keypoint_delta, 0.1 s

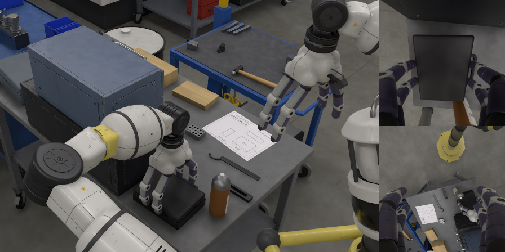R 366 784 1033, 0 100 0, -86 0 -51, 202, tips 29 -117 235, 29 116 235, -29 116 235, -29 -116 235. L -16 1205 1115, -1 100 -1, 63 1 77, 156, tips 29 92 236, 29 -89 236, -29 -89 236, -29 92 235. Camera 1269, 3 63 78, 100 -5 0

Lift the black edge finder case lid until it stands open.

R500500500i500500500m500500500r500500500 L493494491502487503521513526t500495501i500513501m500513501r500484502
